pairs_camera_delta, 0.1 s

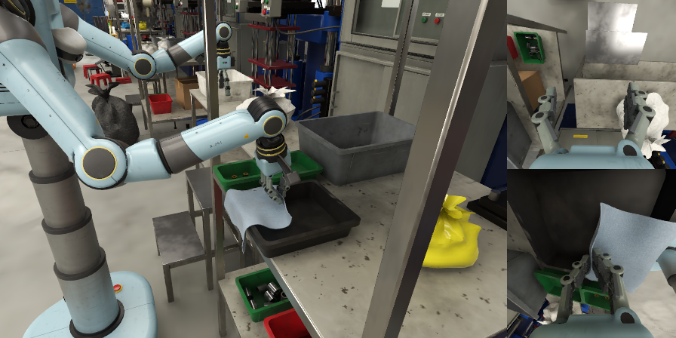R 63 65 801, 16 74 66, -88 40 -24, 3. L -125 -314 1320, -2 89 46, -38 -43 82, 104. Camera 497, 1 -89 -46

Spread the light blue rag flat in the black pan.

R: position x=+24 y=+6 z=-5 rotation rx=-0.6 ry=+1.4 rz=-0.8 grip=-3 | L: position x=+0 y=+0 z=+0
